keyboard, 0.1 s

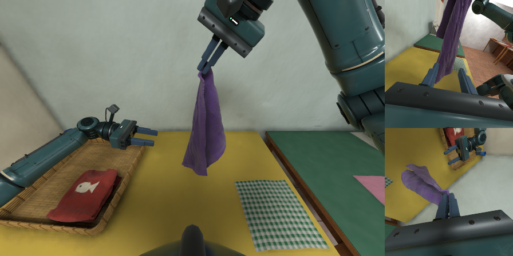R 29 64 339, -45 81 38, -83 -53 16, 4. L -144 307 360, 98 21 -1, 0 -1 -100, 47. Base. Head 0 36. Camera 608, 0 59 81, 100 0 0

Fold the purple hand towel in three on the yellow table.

R> i1 q2 l1 x4
